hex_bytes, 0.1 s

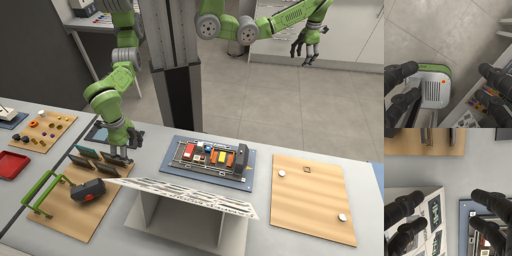R -259 608 444, 2 100 0, 28 -1 96, 54, tips 19 -35 146, 18 35 146, -18 35 146, -18 -35 146. L 498 576 939, 0 100 0, 28 0 -96, 69, tips 18 43 147, 18 -42 146, -18 -42 147, -18 42 146. Base. Camera 776, -5 74 67, 100 6 0

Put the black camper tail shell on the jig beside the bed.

8E87498017F97FC6EB93280080080080080080080080080080080080080080080080080080072F800800800800800800800800800800800800800800800
